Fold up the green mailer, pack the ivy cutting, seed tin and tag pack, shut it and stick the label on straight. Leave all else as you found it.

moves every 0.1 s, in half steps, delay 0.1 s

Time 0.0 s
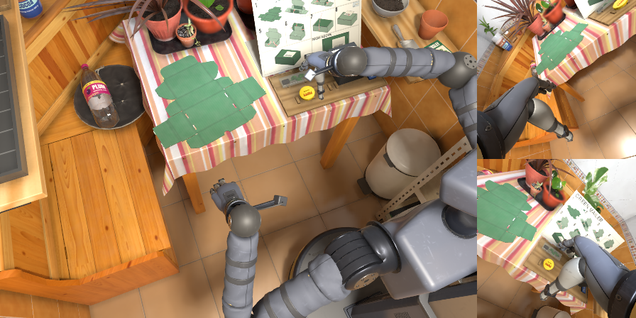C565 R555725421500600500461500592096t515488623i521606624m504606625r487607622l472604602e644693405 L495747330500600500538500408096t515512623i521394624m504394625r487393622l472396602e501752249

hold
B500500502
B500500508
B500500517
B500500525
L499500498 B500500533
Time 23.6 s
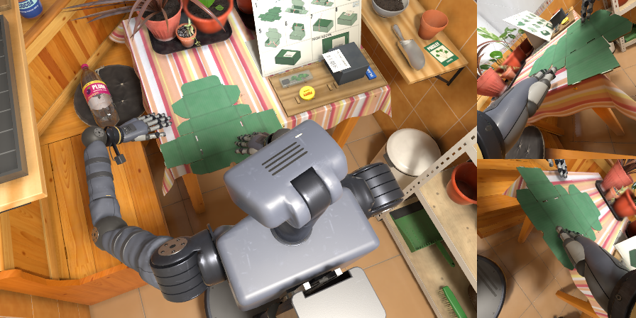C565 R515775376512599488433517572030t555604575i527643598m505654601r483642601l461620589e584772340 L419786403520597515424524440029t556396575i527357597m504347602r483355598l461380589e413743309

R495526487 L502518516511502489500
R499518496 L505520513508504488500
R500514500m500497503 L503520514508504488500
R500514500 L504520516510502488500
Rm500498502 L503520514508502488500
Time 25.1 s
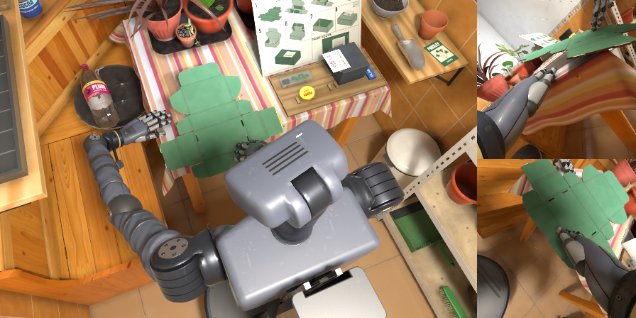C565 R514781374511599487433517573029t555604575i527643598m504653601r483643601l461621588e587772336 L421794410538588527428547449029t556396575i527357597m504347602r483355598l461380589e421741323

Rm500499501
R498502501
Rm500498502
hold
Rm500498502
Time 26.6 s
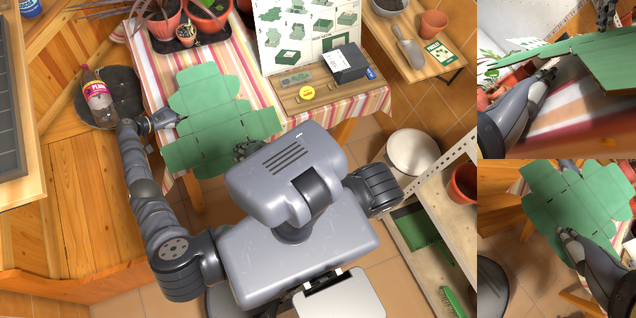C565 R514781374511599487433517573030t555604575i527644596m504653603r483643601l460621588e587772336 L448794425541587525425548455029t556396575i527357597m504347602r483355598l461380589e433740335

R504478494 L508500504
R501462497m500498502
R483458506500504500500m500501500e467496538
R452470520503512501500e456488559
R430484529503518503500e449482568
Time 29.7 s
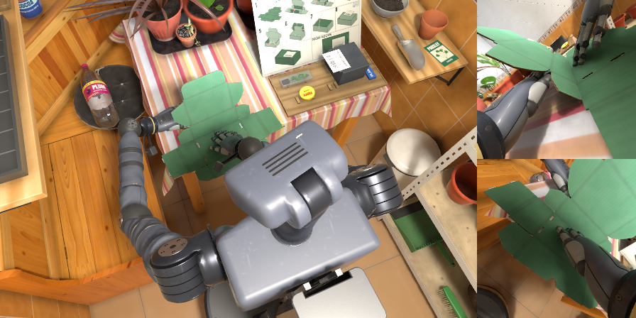C565 R492782382505600492446509583031t555604575i527643597m505656598r482646597l460621588e577765359 L452785415537590522422543454028t552395575i527357597m504347602r483355598l461380588e426749320

Rm497488513r499500500 L514500475t507502498
Rm497487514r500500499 L512506474t506501499
Rm497486514r500499500 L511510477t507501499
Rm497486514r500501499 L509512479
Rm497486514r500501498 L507516480t510504500
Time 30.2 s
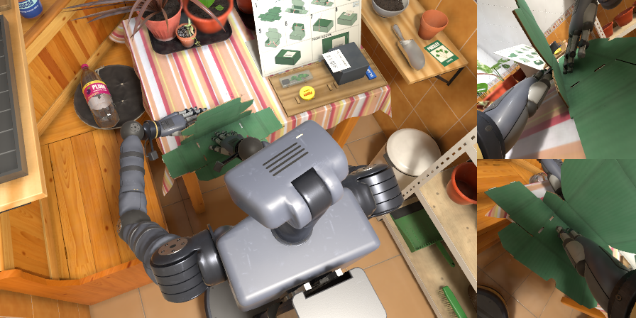C565 R492782382505600493445509583031t555604575i527643597m505655599r482644599l460621588e577765359 L455785408538591519419542458027t551394573i527357597m504347602r483355598l461380589e426751315

Rm497486514 L505516485
Rm497485514r500501498 L501510491t511505501
Rm497485515r500500499 L495502504
Rl500502497 L488492524t508504501
Rm497484515r500500501 L482488537503500501500
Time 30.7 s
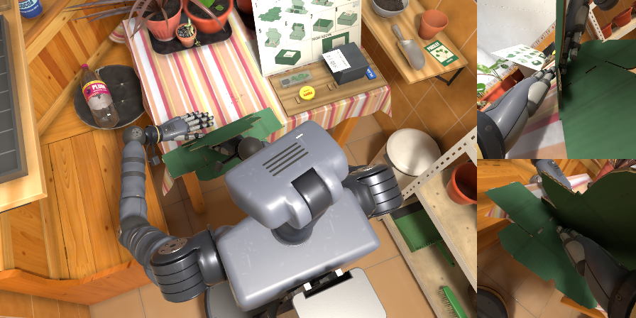C565 R492782382505600493445508583030t555604575i527643597m505655600r482645597l460621587e577765359 L456787406538591519419542458029t557396573i527357597m504347602r483355598l461380589e425753312

L479494540503494501500t503503502
L480502537500490500500t504503501
Rm497484515 L482510532501484497500t501501501
Rm497483515 L484516525503482497500t499500500
R508516499m497483516 L490516519504488499500t496498500
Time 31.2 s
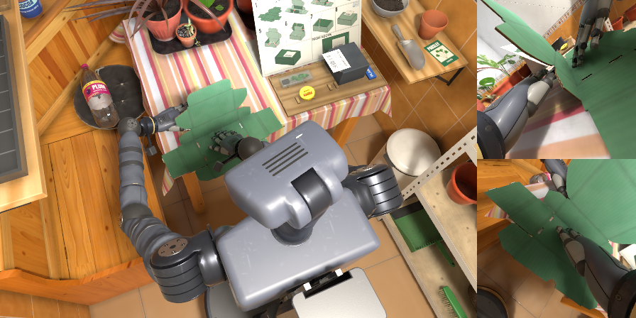C565 R492782382504600493445508583030t555604575i527643597m505654601r482645598l461621588e577765359 L451786415537590522423543453033t562399575i527357597m504347602r483355598l461380589e427749320

L479512508502494499500
L447508484t497498500
Rm496483516 L418502464t497498500
R505516496 L407500456
Rm496482516 L422494450499498503500
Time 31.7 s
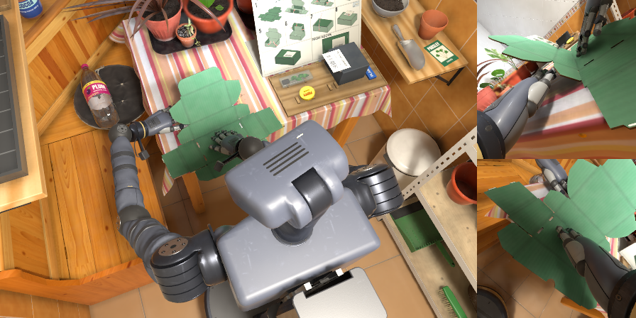C565 R492782382504600493445508583030t555604575i527643597m505654601r482645598l461621588e577765359 L440788414537589526427545449030t557397575i527357597m504347602r483355598l461380588e424748318

L456478440492494507500e457502431
Rm497482517 L488464428488492513500e454506406
L507454421487490516500
L516452417485490516500
L520450416485488516500
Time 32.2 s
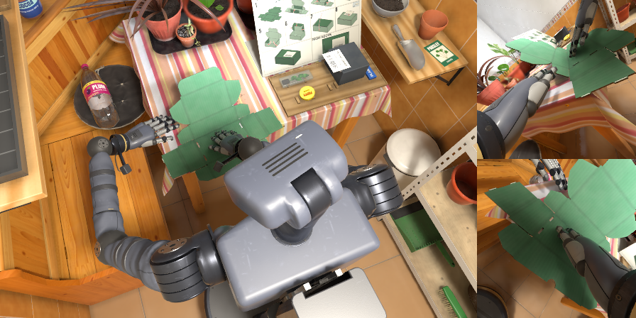C565 R492781382504600493445508583030t555604575i527643597m504654601r482645598l461621588e577765359 L429781395527594521426534442029t556396575i527357597m504347602r483355598l461379588e413748298

Rm497482516 L518450418486488514500
L517450421486490514500
L514458435488492513500
Rm497481516 L510478464492496507500
L503492490
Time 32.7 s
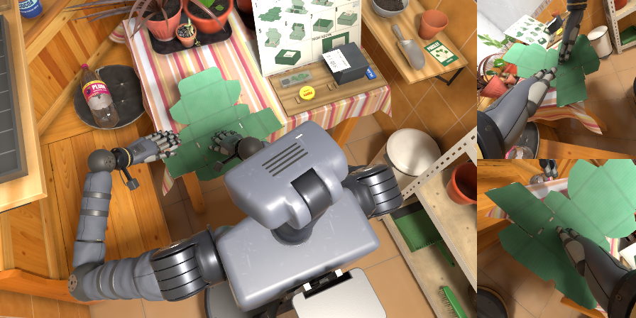C565 R492781382504600493445508583030t555604575i527643597m504654601r482645598l461621588e577765359 L432768373510599511429515431029t556396575i527357597m504347602r483355598l461379588e403741277

Rm497481517 L500500500
hold
Rm497481517
hold
Lt501500500i500501501
Lt500503504i500507507m500518515r500505505l499499499
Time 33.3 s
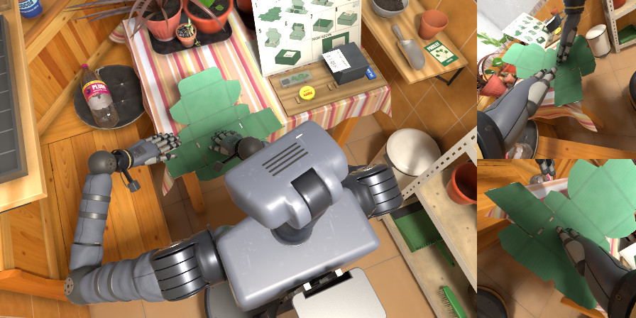C565 R492781382504600493445508583030t555604575i527643597m504654601r482645598l461621588e577765359 L433767371510599510430514430029t556396575i527357597m504347602r483355598l461379588e402740276

Lt497510512i502513513m500567524r502538522l501514511
Lt489516516i502525519m501604492r505589510l508557515
Lt478520515i502521515m501587447r507598464l516581486
Lt477513508i501513508m502542444r505561440l515561454
Rm498480518 Lr502516454l511524456
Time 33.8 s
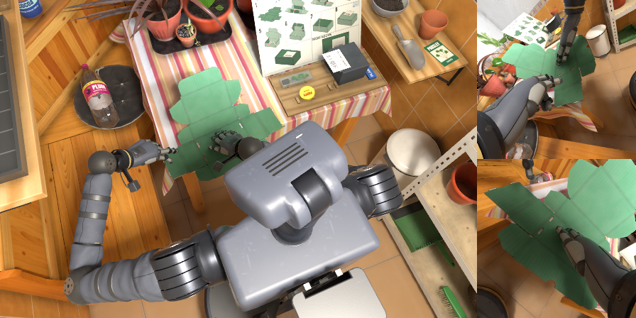C565 R492781382504600493445508583030t555604575i527643597m504654601r482645598l461621588e577765359 L433767371510599510430514430000t547415595i529382618m506459583r489459590l472455591e402740276

Lt491507497i499507503
Lt502506498m500499495r500499495l501500496
L512496510495498504500t501502499l500500498
R507518497 L544490533486496514500t501503499
L571484552476496522500t500502500l500500498
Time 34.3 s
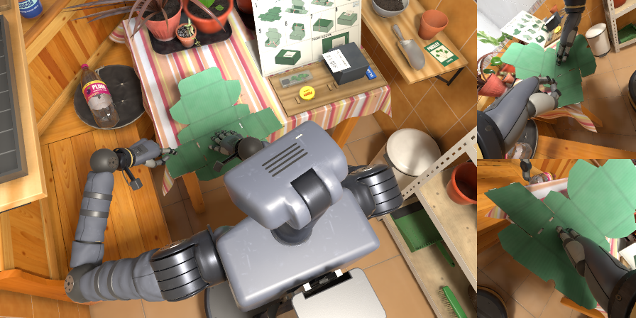C565 R492781382504600493445508583030t555604575i527643597m504654602r482645598l461621588e577765359 L435767372507599507430510429000t533420594i529390621m506460565r490462559l478464557e402740277

L581484562473494525500
L578494560477494524500l500499499
L572518554482496520500
L557538545488500513500l500499499
Rm497480517 L531550525
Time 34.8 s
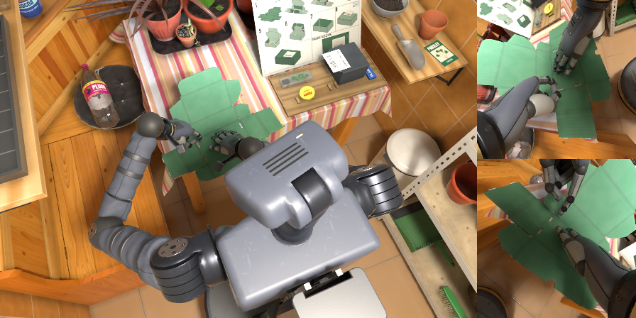C565 R492781382504600493445508583030t555604575i527643597m505654602r482645598l461621588e577765359 L455767387487598486434481428000t533422594i529390622m506460564r490462559l478463555e411741309

L506550504
Rm496480517 L495542491
R505512496 L493530488500500500500
R502496499 L496522491
R509476495492494495500 L499520496
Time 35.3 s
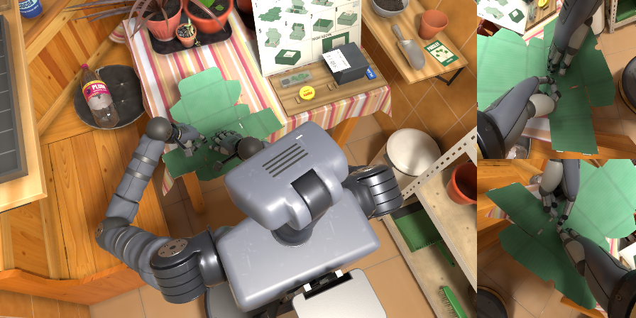C565 R492781382505600493445509583029t555604575i527643597m503652603r482645598l461621588e576765359 L456775387487598487434481427000t533422594i528387620m506460564r490462559l478463555e414744309

R533462481498478501500 L499520498i501504501
R551466470505464507500m500490507
R550488468510458515500m502511491
R542512469511460519500m503518485 L498518494
R539524468512460521500m502516486 Li501504502
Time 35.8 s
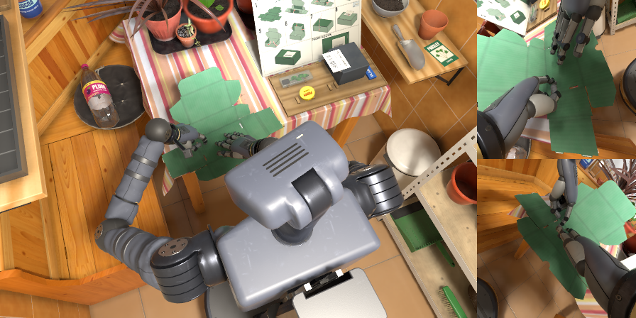C565 R501775376498600499424499565023t555604575i527643597m502641613r482645598l461621588e589763359 L456776387488599488433483427000t533422594i528389620m506460564r490462559l478463555e414745308

R539528466514460520500m501508492
R539528466515462522500
R531530463512462526500 Li501506503
R522534457511464528500
R511538451508468533500 L499518496i501506503
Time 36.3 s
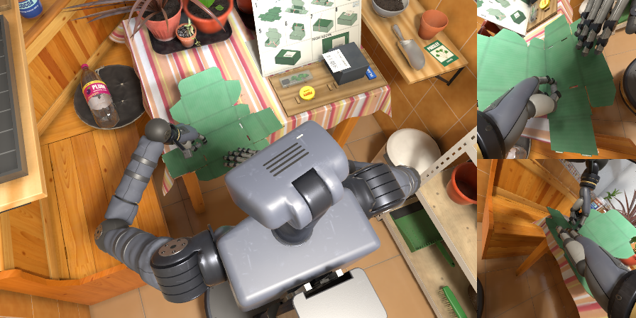C565 R510782366476597508409474532029t555604575i527643597m504653602r482645598l461621587e621752351 L456776387488599488434483427000t533422594i529388621m506460564r490462559l478463555e414745308

R504540447507470536500 Li501507502
R499546451506476532500
R489554470503488518500
R482558487
R482558496
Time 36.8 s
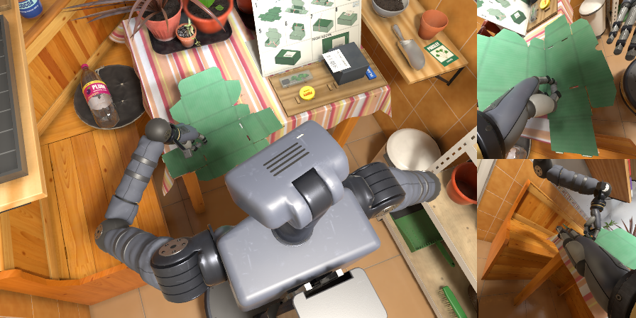C565 R509795354452587506413451512029t555604575i527643597m504653602r482645598l461621587e631746344 L456776388488599488434483427000t533422594i529389621m506460564r490462559l478463555e414745308

R483550506
R482526522 Li501507503
R483506530 Li501508503
R483494534
R485486529
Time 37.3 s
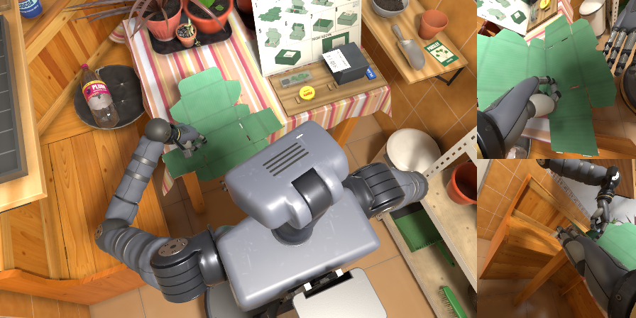C565 R505803358452587506413451512029t555604575i527643597m504653602r482645598l461621587e625751346 L456776388488599488434483427000t533422594i529389621m506460564r490462559l478463555e414745308

R494472513499500498500
R501462502 Li500508502
R500456504501500497500r500498502
R495456510501500497500r500498501
R492458514499500498500r500500499 Li500509503
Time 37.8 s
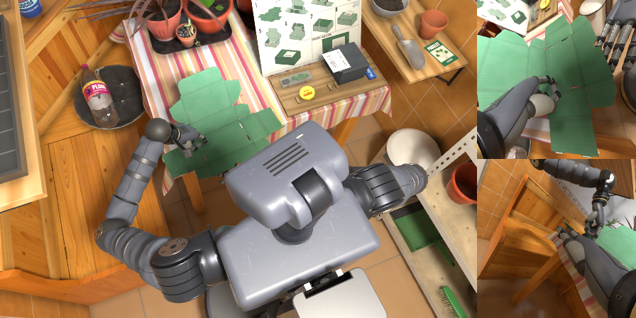C565 R504794361454589506412454512029t555604575i527643597m504653602r483641602l461621588e625749351 L456775388489599488434484427000t533422594i529389621m506460564r490462559l478463555e414745308

R490464519499500496500r499503496l499502497
R488468526500500494500r499505494
R488472530500500494500r499505494
R485476533500500494500r498504495l496504494
R482482537500500494500r498504496l495505493
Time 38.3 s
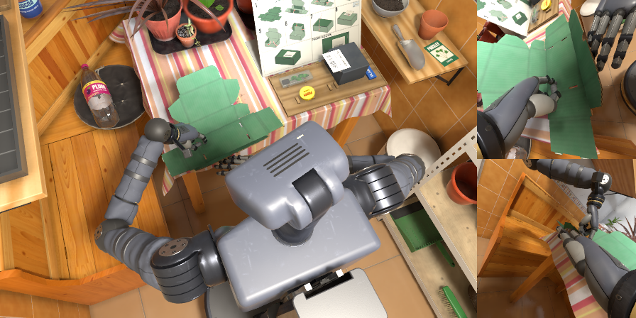C565 R502786366458591506410458512029t555604575i527643597m504653602r483643599l463619591e623746358 L456775388489599489434484427000t533422594i528389621m506460564r490462559l478463555e414745308

R482488537498500494500l495505492e479486542 Li501510504
R482494537498500494500r498502497l495505491
R484502538500500494500r498502497l495505492
R485508533500500494500r500500501l496503493
R486512531498502494500r501498503l496504493 Li501510503
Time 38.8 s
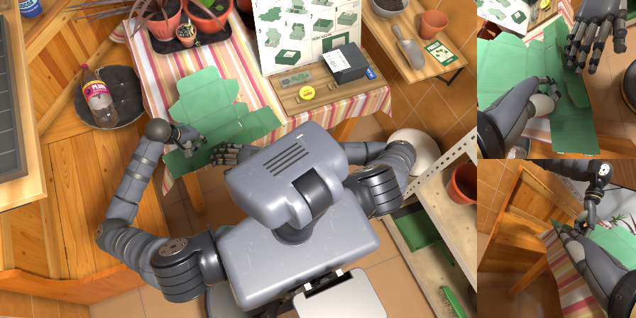C565 R498784375463593505408463511029t555604575i527643597m504653602r481647594l461623584e618744367 L456776388489599488434483427000t533422594i528389621m506460564r490462559l478463555e414745308

R489516523498502494500l496504493
R494514513l498501499 Li502510503
R502504499r499497503l502498504 Li502511503
R510492481499500503500r498496504l503496508 Li502512503
R517486466500500504500l503496507
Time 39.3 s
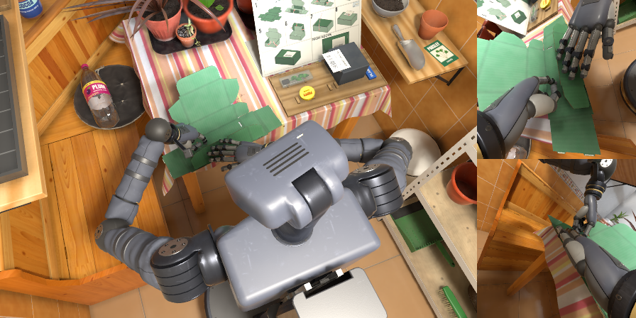C565 R497785377465593505407464512029t555604575i527643597m504653602r484646595l458625581e615744370 L456776388488599488434483427000t533422594i529389621m506460564r490462559l478463555e414745308

R519494459500500506500r498497504l502498503
R519506459498500507500r499500501l501498502 Li501512504
R516518462499500509500r500501499
R513524467501500508500 Li501513504
R511528472500500506500l499500500
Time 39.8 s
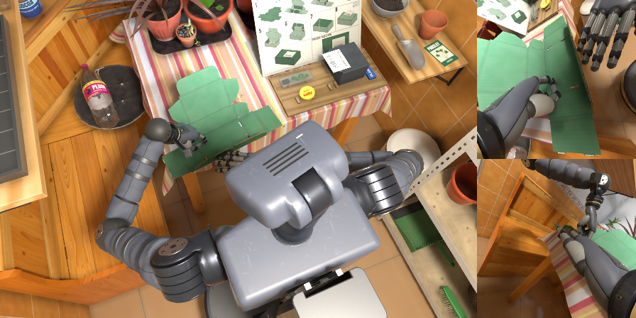C565 R501786366457590506410457511029t555604575i527643597m504653602r482644598l461622586e623745360 L456776388489599488434483427000t533422594i529389621m506460564r490462559l478463555e414745308

R519514478
R545476483499500492500l500501499
R563448498499500485500
R566446527497498486500 Li501514504
R558456553498494488500
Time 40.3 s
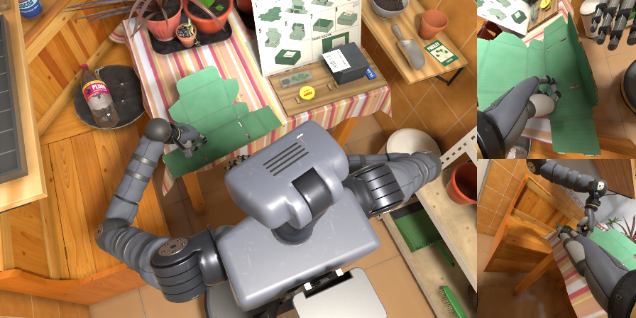C565 R513781363461592505409461511029t555604575i527643597m504653602r482644598l461623585e631739356 L456776388488599488434483427000t533422594i529389621m506460564r490462559l478463555e414745308

R554462570498494490500
R550466577497494493500
R547470574498494494500
R544470571500496496500
R544470571500496494500 Li500514504
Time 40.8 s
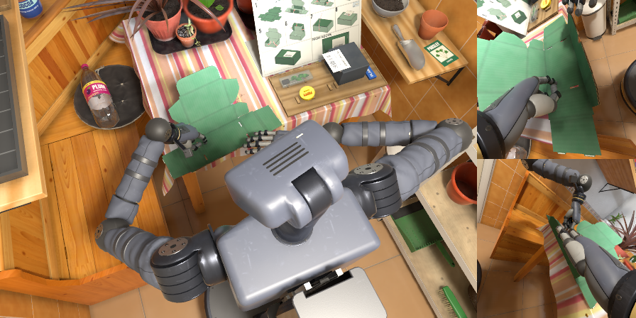C565 R528772381468595503405468507029t555604575i527643597m504653602r482644598l461623585e640712366 L456776388489599488434483427000t533422594i529390621m506460564r490462559l478463555e414745308

R547468574497494493500
R548466576498492494500
R548464576499492496500 Li501515504
R536474557499496496500
R517488528
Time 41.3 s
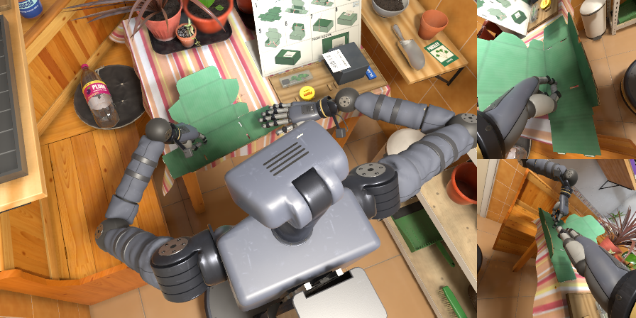C565 R542762402473596501404473502029t555604575i527643597m504653602r482644598l461623585e643703364 L457776388489599488434483427000t533422594i529390621m506460564r490462559l478463555e414745308

R504498509
R499500503
hold
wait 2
R498500501500498500500 Li500515505
Rt500499501i500498502m500498502
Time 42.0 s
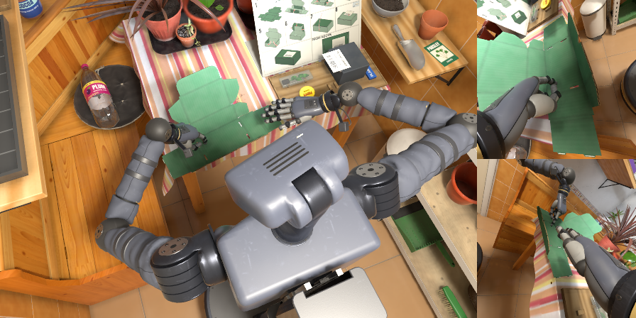C565 R543762403474596500404474501029t555604575i527643597m504653602r482644598l461623585e643703364 L457776388489599488434484427000t533422594i529390621m506460564r490462559l478463555e414745308

Rt501494507i501494507m500475519r501490510l500497503
Rt496487513i502482516m501418519r504444524l503472518 Li501513504
Rt487482516i502476518m501394478r507402498l512430511
Rt479482512i501476515m501422442r506412453l516421475
Rt483488507i500485508m501472446r507455440l512448454
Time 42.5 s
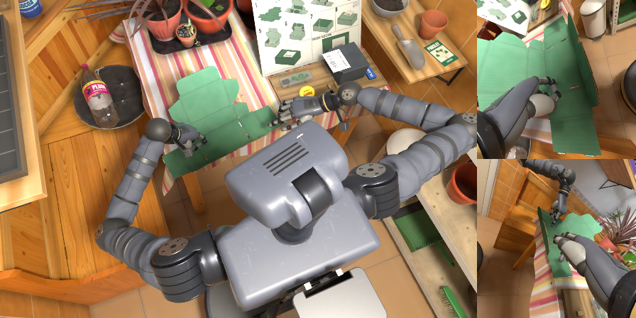C565 R543761403474596500404474501000t546588591i529621615m505551604r485560611l470569603e643703364 L457776388489599488434484427000t533422594i529390622m506460564r490462559l478463555e414745308

Rt491494502l506486463 Li501513503
Rt497498501i500497502m500501493l503501484
Rt500498500r500500496l501501494
Li501514503
hold
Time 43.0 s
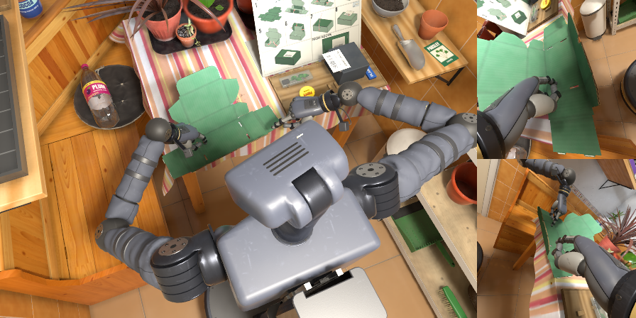C565 R543761404474596500404474501000t533579595i529610621m505541564r491537559l478537555e643703364 L457776388489599488434484427000t533422594i529390621m506460564r490462559l478463555e414745308

Re499516496
Re501526491 Li501515504
Re501524491
Re499526492
Re497528493
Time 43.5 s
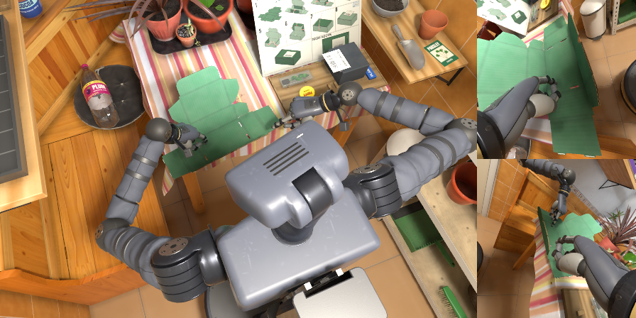C565 R543761404474596500404474501000t533578595i529610622m505541564r491537559l478537555e643707363 L457776388488599488434483427000t533422594i529390621m506460564r490462559l478463555e414745308

Re498530490
Re496534489
Re495540487 Li500515504
Re493546486
R497500499e487554483 Li500516505
